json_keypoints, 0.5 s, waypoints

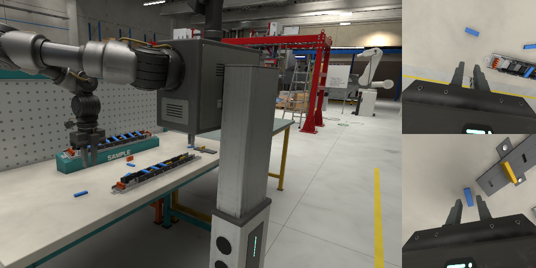R 561 -480 32, 0 0 -100, -93 36 0, 33. L 352 300 146, 0 0 -100, 11 -99 0, 22. Base. Camera -505 712 476, 62 -75 -23, -76 -64 4
{"right": {"points": [561.9, -479.3, 152.4, 586.0, -489.2, 32.3, 536.7, -470.3, 32.5]}, "left": {"points": [352.4, 299.9, 265.7, 354.6, 278.9, 145.7, 349.9, 321.0, 145.7]}, "base": [0.0, 0.0, 0.000]}

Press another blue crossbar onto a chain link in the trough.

{"right": {"points": [561.6, -479.0, 133.5, 585.6, -488.9, 13.4, 536.3, -470.1, 13.6]}, "left": {"points": [352.6, 300.1, 265.5, 354.9, 279.1, 145.5, 350.2, 321.2, 145.5]}, "base": [0.1, 0.0, 0.000]}
